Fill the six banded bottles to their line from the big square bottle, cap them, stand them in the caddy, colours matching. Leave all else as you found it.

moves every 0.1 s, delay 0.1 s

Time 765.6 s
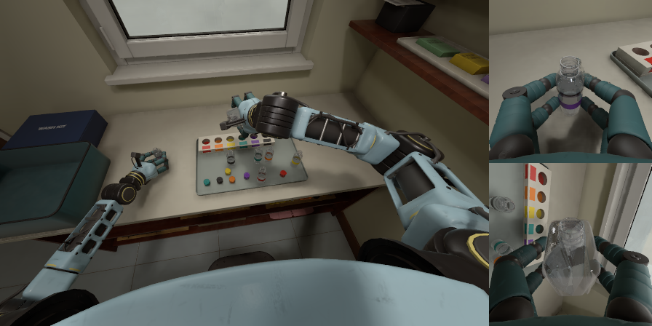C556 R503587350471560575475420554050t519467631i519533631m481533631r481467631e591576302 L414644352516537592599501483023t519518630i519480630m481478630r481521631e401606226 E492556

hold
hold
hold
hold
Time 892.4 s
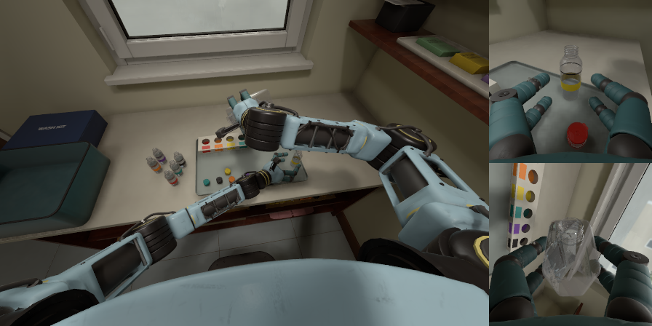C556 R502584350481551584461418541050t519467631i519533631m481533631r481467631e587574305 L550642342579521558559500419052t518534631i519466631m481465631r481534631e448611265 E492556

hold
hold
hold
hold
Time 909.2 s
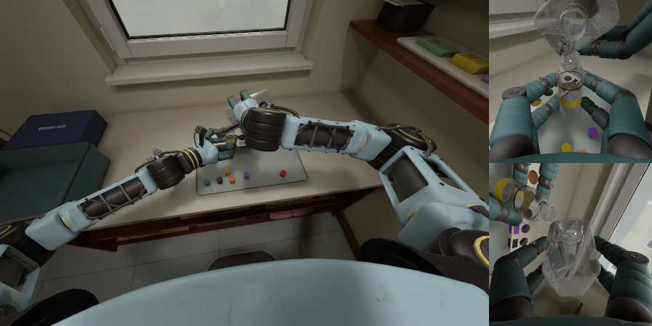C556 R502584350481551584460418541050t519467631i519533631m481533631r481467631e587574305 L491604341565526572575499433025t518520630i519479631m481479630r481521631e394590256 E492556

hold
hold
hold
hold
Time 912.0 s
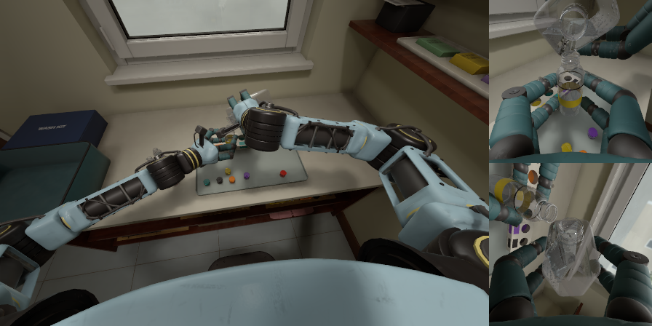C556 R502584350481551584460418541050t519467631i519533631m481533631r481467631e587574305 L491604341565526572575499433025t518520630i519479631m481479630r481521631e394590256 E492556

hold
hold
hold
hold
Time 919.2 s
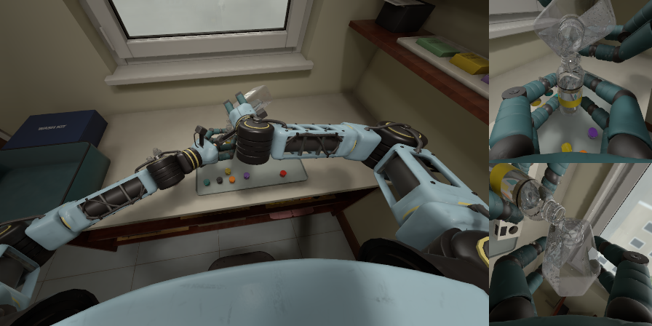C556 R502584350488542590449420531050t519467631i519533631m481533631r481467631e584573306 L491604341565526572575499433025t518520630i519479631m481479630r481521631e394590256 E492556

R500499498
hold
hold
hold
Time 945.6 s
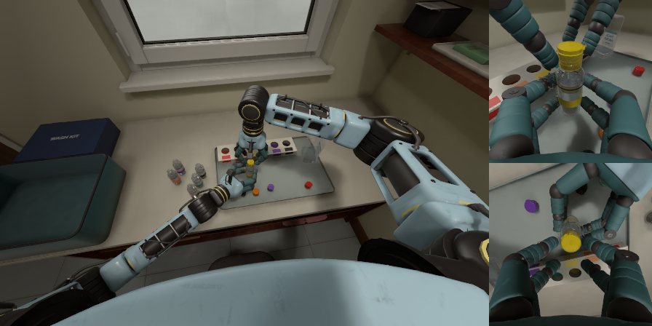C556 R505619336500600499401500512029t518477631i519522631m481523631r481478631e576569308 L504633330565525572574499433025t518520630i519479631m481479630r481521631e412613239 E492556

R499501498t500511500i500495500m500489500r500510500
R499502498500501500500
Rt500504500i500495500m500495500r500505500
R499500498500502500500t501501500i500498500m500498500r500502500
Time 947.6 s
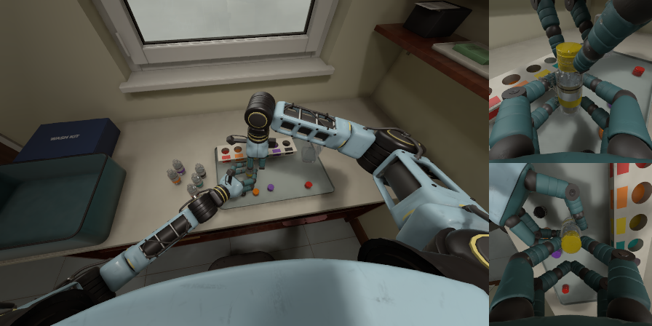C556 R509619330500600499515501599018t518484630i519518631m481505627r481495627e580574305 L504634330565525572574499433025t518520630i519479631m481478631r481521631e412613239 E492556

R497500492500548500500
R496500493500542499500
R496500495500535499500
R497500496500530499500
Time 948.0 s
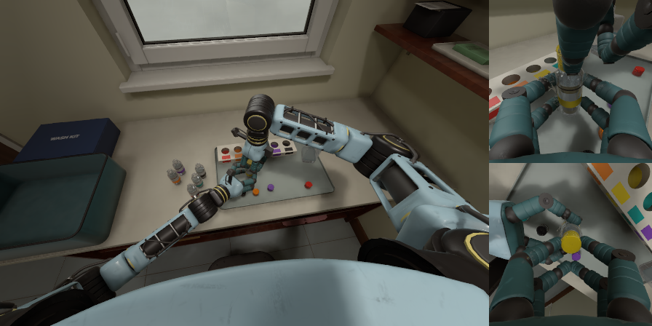C556 R508619328500600499561501580018t518484631i519518631m481505627r481495627e579577304 L504634330565526572574499433025t518520630i519479631m481478631r481521631e412613239 E492556

R497500497500527500500
R497500497501524500500
R498500497500516500500
hold
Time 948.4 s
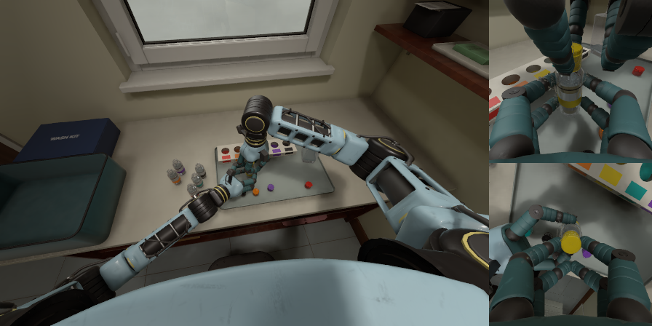C556 R506620327500600499585500553018t518484631i519518631m481505627r481495627e578579304 L504634330565526572574499433025t518520630i519478631m481478631r481520631e412613239 E492556

R500500499500503500500 Li500526489m500526489r500475489
hold
hold
Lt500489497i500520493m500520493r500481493
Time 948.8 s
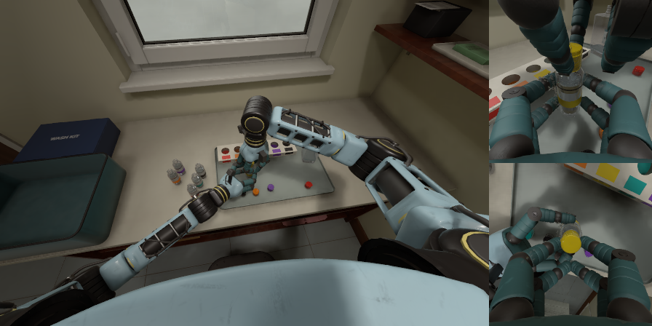C556 R506620327500600499587500549018t518484631i519518631m481505627r481495627e577580304 L504634330565526572574499433025t518520630i519478631m481478631r481520631e412613239 E492556

Lt500496499i500507498m500507498r500493498
L499499498t500501500i500499500m500499500r500501500
Lt500503500i500497500m500497500r500503500
Lt500505500i500496500m500496500r500505500
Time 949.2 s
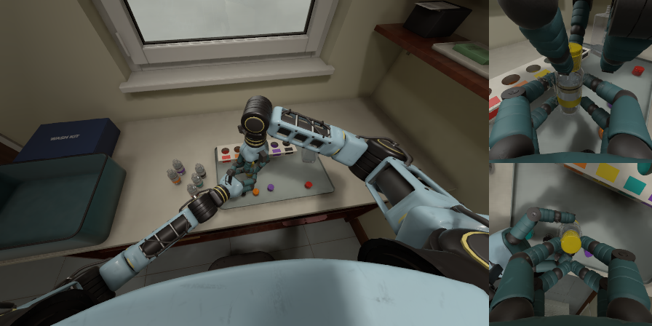C556 R506620327500600499587500549018t518484631i519518631m481505627r481495627e577580304 L504634330565526572574499433029t518521630i519476631m481475631r481521631e412613239 E492556

Rt501520491m500482489r500518489 Lt500507500i500494499m500494499r500508500
Lt500507501i500495500m500495500
Lt500504501i500497500m500498500
Lr500502500
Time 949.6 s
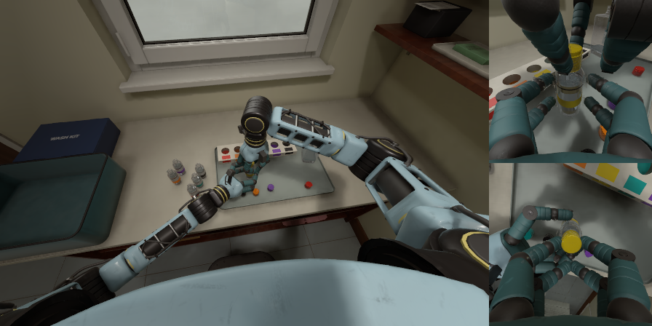C556 R506620327500600499587500549018t519484630i519518631m481505627r481495627e577580304 L503633330565525572574499433042t518529631i519471631m481470631r481529631e412613238 E492556

hold
L498499497
L491495489
R500498501 L483490481
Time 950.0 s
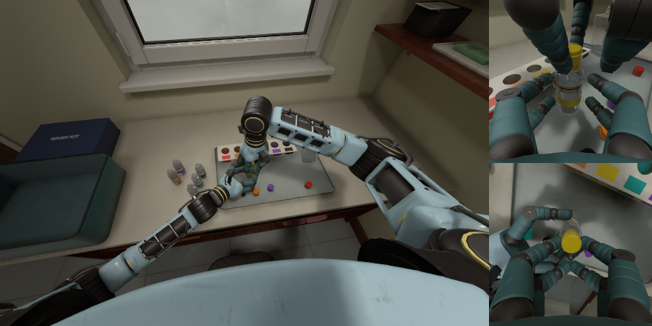C556 R506620327500600499587500549018t519484630i519518631m481505627r481495627e577580303 L503633329565525572574499433043t518529631i519470631m481471631r481530631e412613238 E492556

R501491509500496500500e499488506 L474478477500498500500
R502484521500490500500e499476511 L468465478501496500500
R504484540501477500500e495472513 L464457483501495499500
R505488556501463501500e490474513 L460456489502493499500
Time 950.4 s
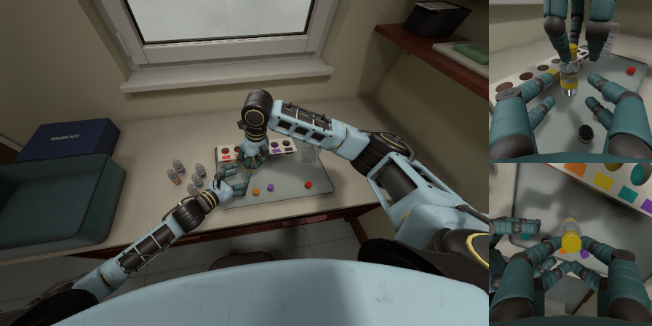C556 R507617332500600499583500555018t519484630i519518631m481505627r481495627e577577305 L494625323563525574576500435043t518529631i519470631m481471631r481530631e404610231 E492556

R507493566501453501500 L449465492502491499500
R507496568502449501500 L437476492502489499500
R507499561502456500500 L428487490503488499500
R506501550503466500500 L424493489503487499500
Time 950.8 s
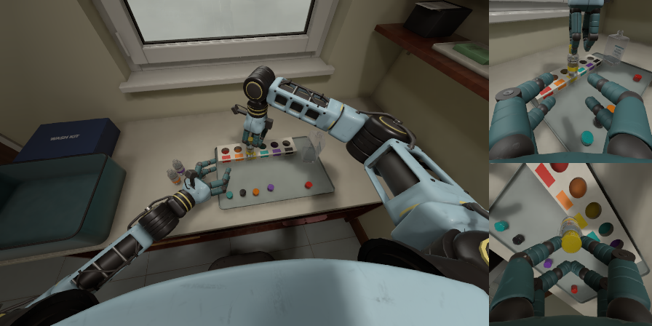C556 R509615353500600499544501590018t519484630i519518631m481505627r481495627e572569309 L475614320555524580582499443043t518529631i519470631m481471631r481530631e394602222 E492556

R505507534502479500500 L422498488504486499500
R503511520502489500500 L422501489503486499500
R502510509t500519492i501470484m500482490r500517490 L426509490503486499500
R501506503 L432519491503487499500
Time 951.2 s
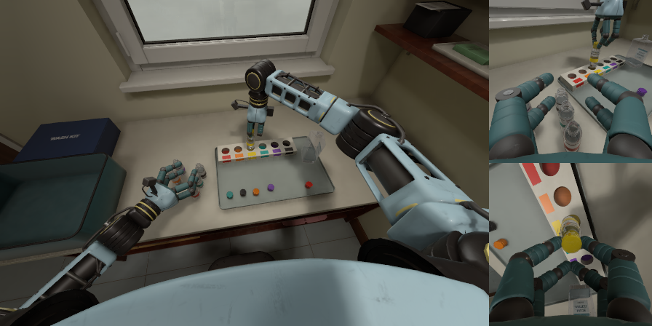C556 R510617365500600500521500598018t519484630i519518631m481505627r481495627e566566312 L449613317543520588590499456043t518529631i519470631m481471631r481530631e390590204 E492556

L444535492503488499500
L456548494502490500500
Ri501470485m500483490 L471554500502492500500e532528496
Ri501470485 L483552506501494500500e529531506
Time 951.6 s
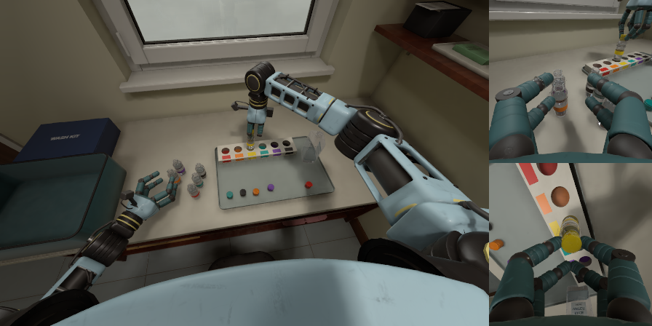C556 R510618366500600501521499598018t519484631i519518631m481505627r481495627e565566312 L430625315533517593594500467043t518529631i519470631m481471631r481530631e396590193 E492556

Ri501470485 L494542510
Ri501471485 L501531510
Ri501471485 L502517507
Rt499518492i502471485
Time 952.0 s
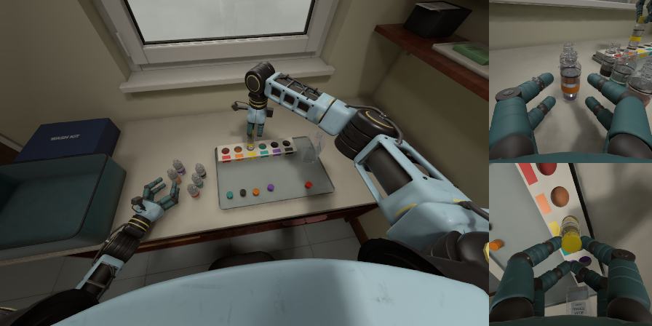C556 R510618366500600501521499598018t519484631i519518631m481505627r481495627e565567311 L428638318529516594596500471043t518529631i519470631m481471631r481530631e404599196 E492556

Ri502471485 L501501500
Ri502471485
Ri502470484
Ri502470484
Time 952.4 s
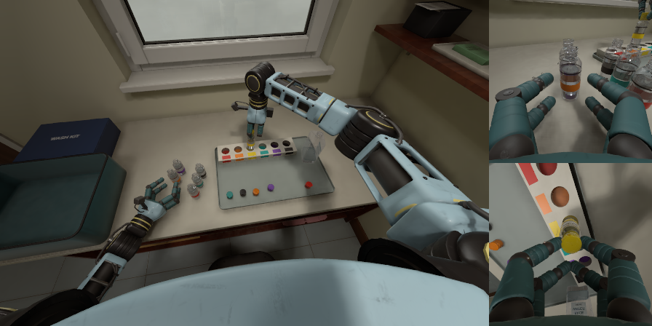C556 R510618366500600501521499598018t518484630i519518631m481505627r481495627e565567312 L428640319529516594596500471043t518529631i519470631m481471631r481530631e405600197 E492556

R501500499500500501500i502470484 L501500500t500499500i500501500m500501500r500499500
R500501498501500501500i502470484 L501500502
R500502498502500502500i502470484 L502501505
R500503498i502470484 L502501506
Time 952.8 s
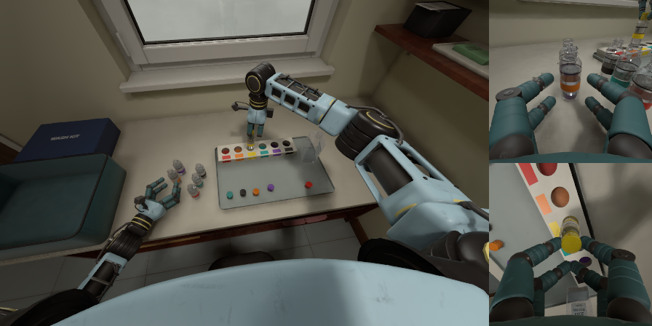C556 R510619366499600501521499598018t518484630i519518631m481505627r481495627e566567311 L428641319529517594596500471042t518529631i519471631m481471631r481529631e405601197 E492556

R501504499502500501500i502470484 L502501506
R500504499i501470484 L503500506
R500505499i501470484 L503500506
R501505499i501470484 L502500506
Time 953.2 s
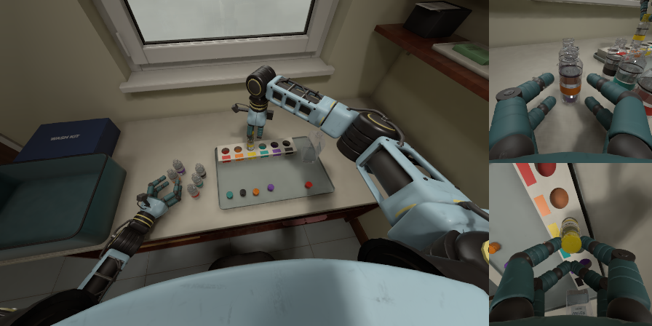C556 R510620365498600503521497598018t518484630i519518631m481505627r481495627e567568311 L429641321529517594596500471041t518529631i519471631m481471631r481529631e405602199 E492556

R501505499i501470484 L502501506
R501504499i501470484 L503501506
R501504499i501470484 L503500506
R501504499i501470484 L502500506
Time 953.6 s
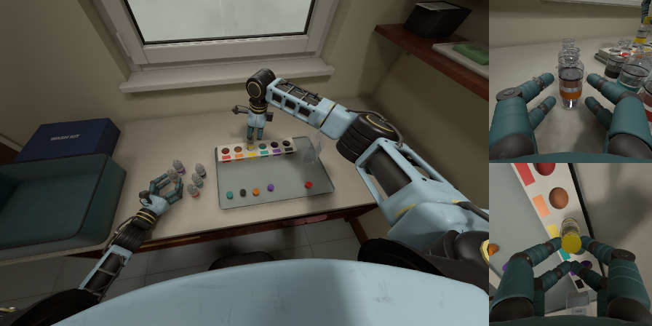C556 R510622366498600503521497598018t518484630i519518631m481505627r481495627e567569311 L429642324529517594596500471041t518529631i519471631m481471631r481529631e405603202 E492556

R501504499i501470484 L502500506
R500504499 L502500506
R500505499
R500505499
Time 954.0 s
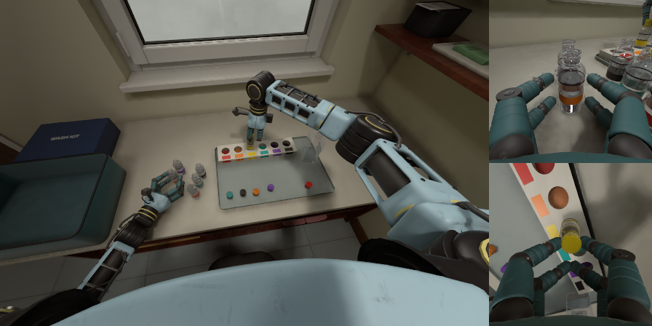C556 R510624365498600503521497598018t518484630i519518631m481505627r481495627e567569311 L430642326529517594596500471041t518529631i519471631m481471631r481529631e405604204 E492556

L501500500
R501501499
R501501499
hold
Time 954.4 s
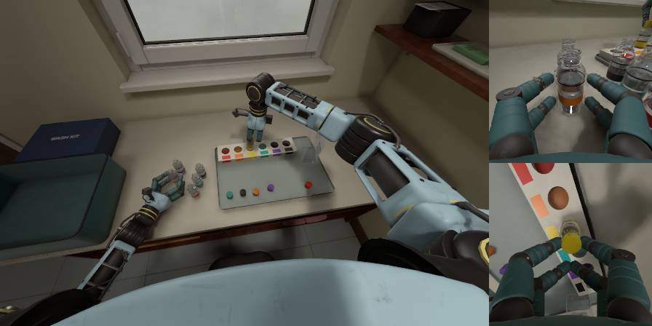C556 R510625366498600504521497598018t518484630i519518631m481505627r481495627e566570311 L430642327529517594596500471041t518529631i519471631m481471631r481529631e405604205 E492556

R501499499
hold
hold
hold
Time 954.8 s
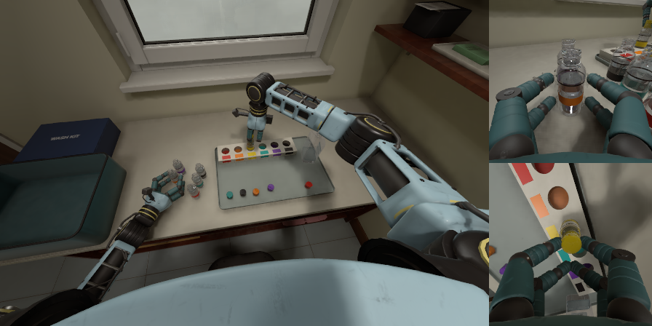C556 R510625366498600503521497598018t518484631i519518631m481505627r481495627e567570310 L430642327529517594596500471041t518529631i519471631m481471631r481529631e405604205 E492556

hold
hold
hold
hold
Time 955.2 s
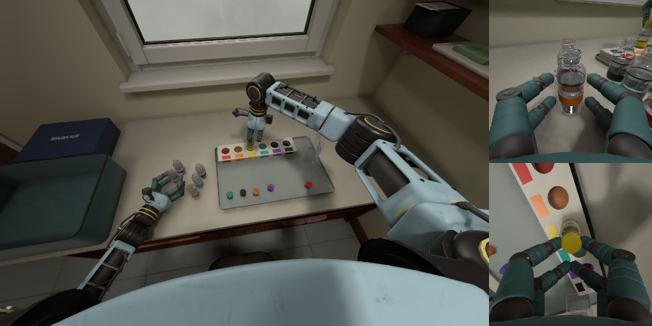C556 R510625365498600503521497598018t518484631i519518631m481505627r481495627e567570310 L430642327529517594596500471041t518529631i519471631m481471631r481529631e405604204 E492556

R500500499
hold
hold
hold
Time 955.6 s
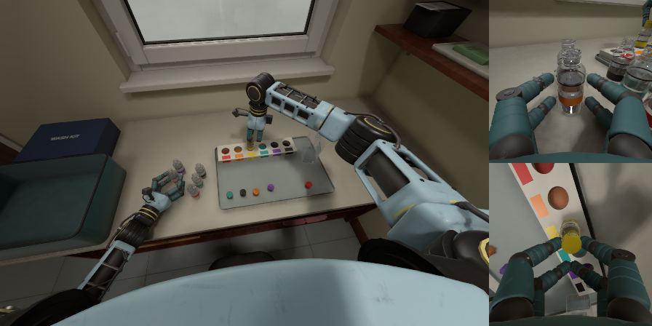C556 R510625365498600503521497598018t518484631i519518631m481505627r481495627e567570310 L430642327529517594596500471041t518529631i519471631m481471631r481529631e405604204 E492556

Rt501512496i500479491m500488494r500512494 Lt500495500i500505500m500505500r500495500
R501499499t500503500i500495499m500497499r500503499
R501498499t500498500i500502500m500502500r500499500 Lt500495500i500505500m500505500
R501496499t500497500i500504500m500504500r500497500 Lt500495500i500505500m500505500r500495500
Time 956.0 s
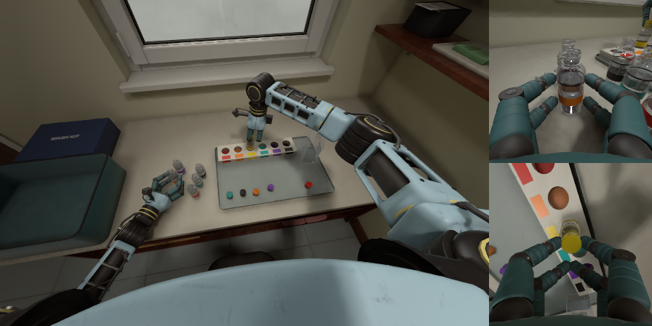C556 R510625365498600503521497598020t518483631i519519631m481506628r481494628e567570310 L430642327529517594596500471034t518525631i519475631m481475631r481525631e405604205 E492556

R501487498t500494499i500506499m500509500r500491500 Lt500495500i500505500m500505500
R501477495500499500500t500489499i500510499m500515502r500484502 Lt500500499i500501500m500499500r500496500
R502473483500497500500t500493500i500505500m500515503r500484503 Lt500494498i500510497m500509497r500492498
R504475467499493499500i500502500r500488502 L501497499t500487495i500520493m500519493r500482494
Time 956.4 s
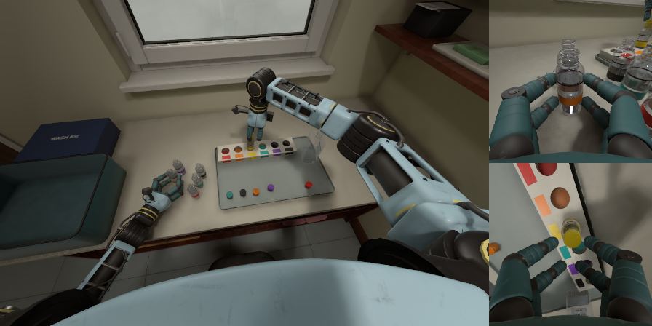C556 R510620365498600504520497598036t518475630i519527631m481517629r481484629e567569311 L430642327529517594596500471031t518523631i519476632m481476631r481523631e405604204 E492556

R506483446499487499500m500507501r500493501 L500487496t500482493i500527488m500528488r500475489
R508491430498480499500t501500500m500504501r500496501 L501473493i500526489m500526489
R509498421498476499500e538506485 L505456493t500484494r500476490
R509505421498474498500e531505486 L511445495
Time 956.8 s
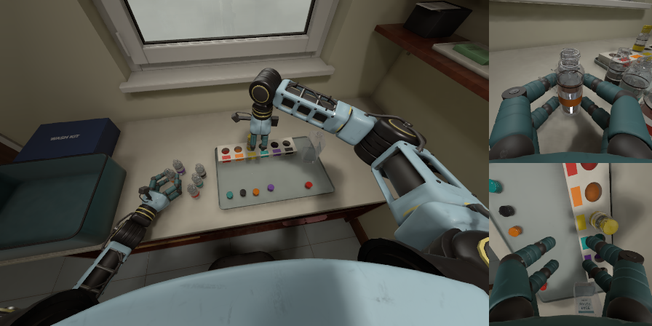C556 R512614347498600503504497600038t518473631i519527631m481525631r481475631e577569308 L430637325529517594596500471025t518520630i519479631m481478630r481521630e403602203 E492556

R508517429497475498500 L519444500500500500500m500525490
R506530441497477498500 L527449504499500500500
R505543456497481499500 L539461507
R504549469497485500500 L550473509
